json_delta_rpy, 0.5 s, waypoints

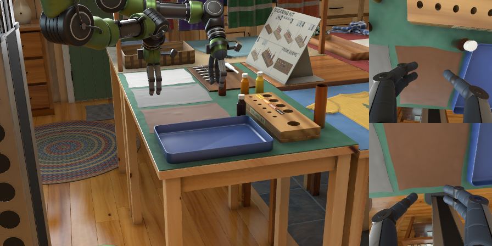R 340 148 921, -1 0 -100, 11 -99 0, 50, tips 0 -34 145, 12 33 146, -12 33 146. L 566 169 920, 0 0 -100, 11 -99 0, 50, tips 0 34 145, 12 -33 147, -12 -33 147. Base. Camera 271 -1400 1389, 10 93 -36, 99 -12 -3

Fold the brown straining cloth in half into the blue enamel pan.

{"right": {"position": {"x": -1.1, "y": 3.4, "z": -88.6}, "thumb": {"thumb_x": 0.0, "thumb_y": -0.3, "thumb_z": 0.0}, "index": {"index_x": 0.0, "index_y": -0.1, "index_z": 0.1}, "middle": {"middle_x": 0.0, "middle_y": -0.1, "middle_z": 0.1}}, "left": {"position": {"x": 0.5, "y": 2.1, "z": -88.0}, "thumb": {"thumb_x": 0.0, "thumb_y": 0.7, "thumb_z": 0.2}, "index": {"index_x": 0.0, "index_y": 0.2, "index_z": 0.0}, "middle": {"middle_x": 0.0, "middle_y": 0.2, "middle_z": 0.0}}, "base": {"forward": 0.0, "left": 0.1, "turn_left": 0.0}}
